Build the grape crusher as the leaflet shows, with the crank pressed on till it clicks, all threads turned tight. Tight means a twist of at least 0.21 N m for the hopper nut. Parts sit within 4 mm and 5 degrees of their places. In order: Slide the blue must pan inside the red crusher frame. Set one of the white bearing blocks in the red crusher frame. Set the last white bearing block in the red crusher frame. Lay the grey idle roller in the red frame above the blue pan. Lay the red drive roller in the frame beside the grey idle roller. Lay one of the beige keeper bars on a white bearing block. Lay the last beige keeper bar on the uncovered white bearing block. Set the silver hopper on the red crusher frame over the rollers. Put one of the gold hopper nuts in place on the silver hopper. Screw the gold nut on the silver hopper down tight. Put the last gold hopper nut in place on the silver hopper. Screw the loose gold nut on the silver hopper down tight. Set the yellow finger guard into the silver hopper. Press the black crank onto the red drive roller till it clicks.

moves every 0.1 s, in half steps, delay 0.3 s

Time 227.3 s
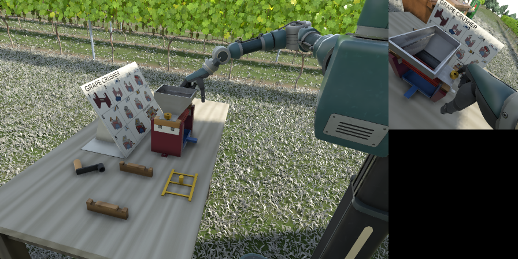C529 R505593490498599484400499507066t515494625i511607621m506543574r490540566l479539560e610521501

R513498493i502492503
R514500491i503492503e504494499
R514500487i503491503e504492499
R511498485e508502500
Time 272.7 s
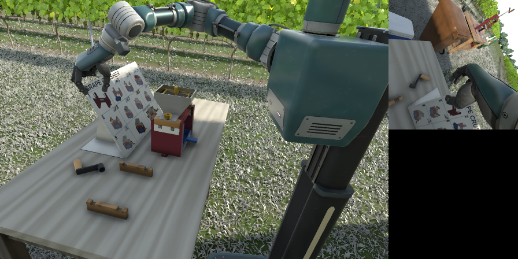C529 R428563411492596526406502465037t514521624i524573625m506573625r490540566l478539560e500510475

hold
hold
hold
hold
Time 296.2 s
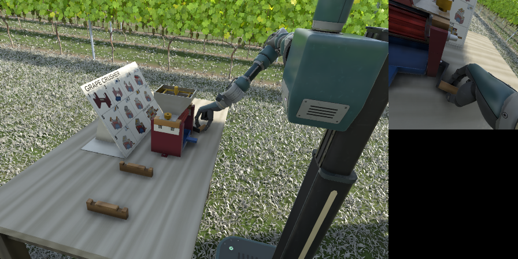C529 R521632497484596477417499556019t515529625i524563626m507564625r490540566l479539560e603532528

Rt503527488i498486495m499488495l501500497
Rt503522491i499488496m500490496r500500497
Rt502518494i499488497m500491497r500500497l501501498
Rt502516495i499489497l501501498
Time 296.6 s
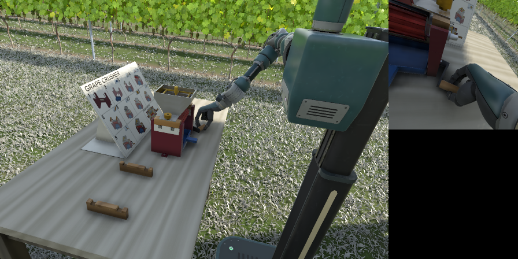C529 R522632497484596477417500556016t515533623i523564625m506564624r490540564l479539557e603532528

Rm499492498r500500497l500500498
Rt502520493i498488496m499490497l500500498
R504496498r500501497l500500498
R514482505500500498500t503524491i498488496m499489496l500501498
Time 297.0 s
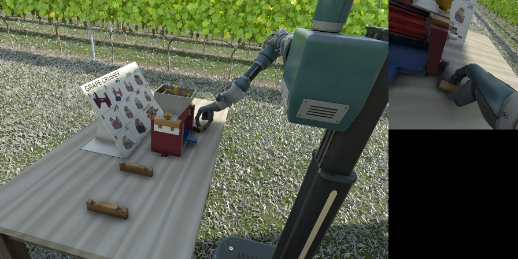C529 R522632497484596477417500556017t515532623i524563625m506564624r490540561l479540555e603532528

R523468511498500498500t503522492m500491496r500501498l500501498
R539464524496500496500t502518494i499490497m500493497r500501498e573478484
R546468533496500494500t502519494m500492497l500501499
R520466529t503522492i498488496m499490496r499501499
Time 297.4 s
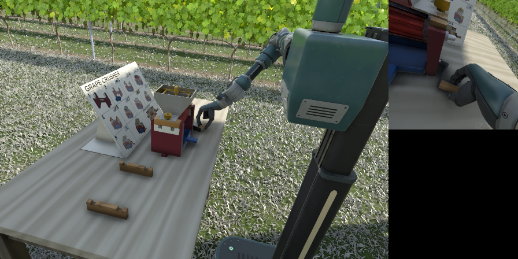C529 R524629499486596477417501556016t515532623i523563625m506563624r490541558l479541552e609530527

R487462517500498502500t503525490i498487495m499489495r499501499
R468464506500496504500t503526489i498486495m499488495
R468472502500496504500t504528489i498484495m500486495
R480484499
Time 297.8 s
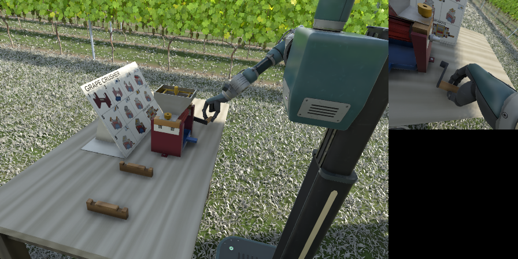C529 R528622504488596475417504556016t515532624i523563625m506563624r490542556l478542551e619527524

hold
R500498498
hold
R500498498
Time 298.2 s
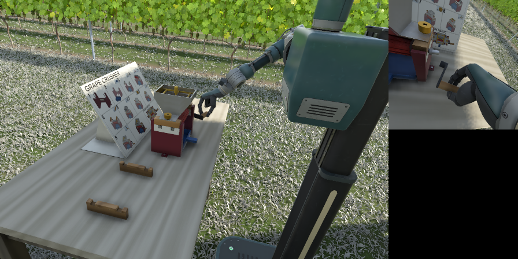C529 R524618505487596475416503554016t515532624i524562625m507563625r490542556l478542551e618527524

B497496504
B492488512
B485478520
B480469527
B476462533
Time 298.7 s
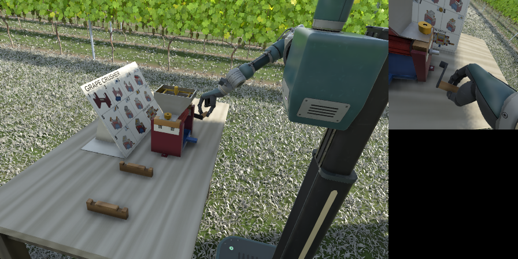C529 R523618505487596475415503553016t515532624i524562626m507563625r490542556l478542551e618527526

B473458538
B471455540
B471454541
B472455540
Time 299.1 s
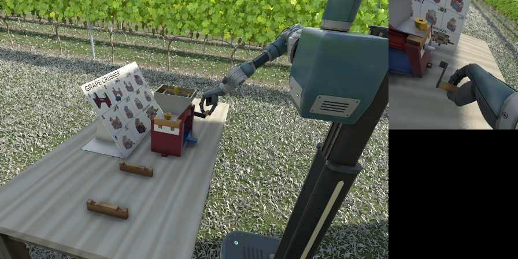C529 R527618511489596473411503545016t515532624i524562626m507563625r490542556l478542551e619527540

B474458538
B476463534
B480469529
B485477521
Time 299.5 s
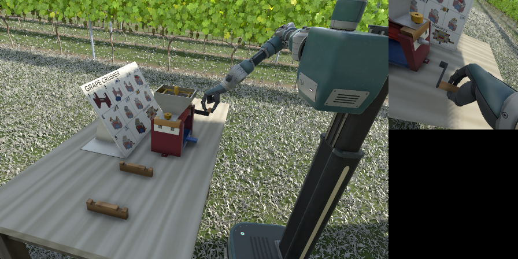C529 R530618519492596472406502534016t515532624i524562626m507563625r490542556l478542551e618527558

B491485513
hold
hold
hold
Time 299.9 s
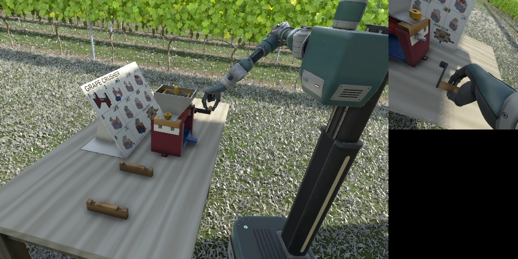C529 R532618523494596472404502528016t515532624i524562626m507563625r490542556l478542551e616527568

Ri497484494m498486493r500501500
hold
hold
hold
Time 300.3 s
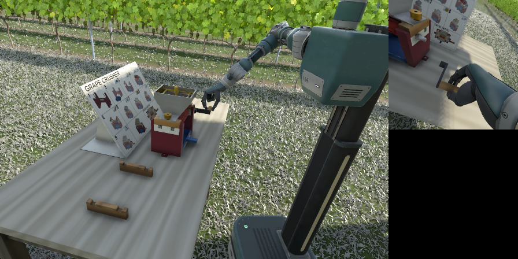C529 R531618522494596472404502528016t515532624i524562625m507563625r490543556l478542551e616527568

hold
hold
R490484486
R480470473497498501500
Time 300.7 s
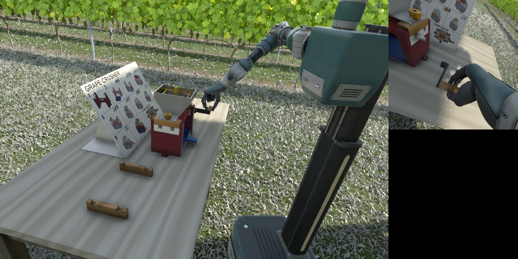C529 R531618523494596472404502528016t515532624i523562625m506562624r490543556l478542551e616527568

R475462465497496501500
R475464465497496501500
R478466468499496502500
R484470473
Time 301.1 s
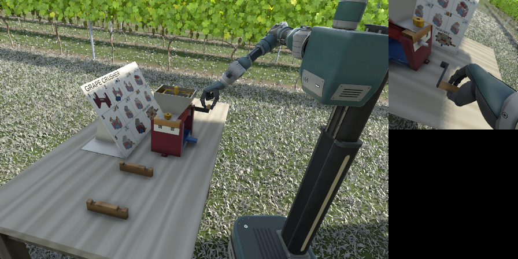C529 R528613519494595471404502526016t515532624i523562625m506562624r490543556l478542551e614527568

R492476480503496499500
R499480487
R501488492503498499500
hold
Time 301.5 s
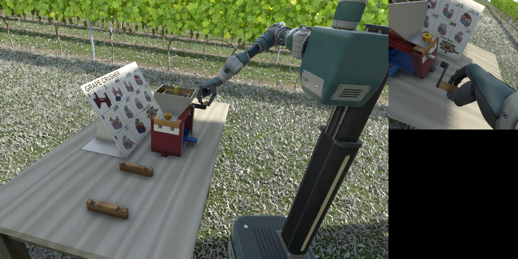C529 R524607513495596471403502524016t515532624i523562625m506562624r490543556l478542551e611527568

hold
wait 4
R500496494497500501500
R500496487495502502500t503527489
R501494485
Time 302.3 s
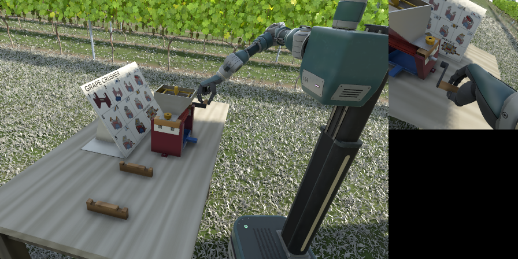C529 R524606513496596472403503523016t515532624i523562625m506562624r490543556l478542551e611527568

R503494486496502500500
R502496490
hold
hold
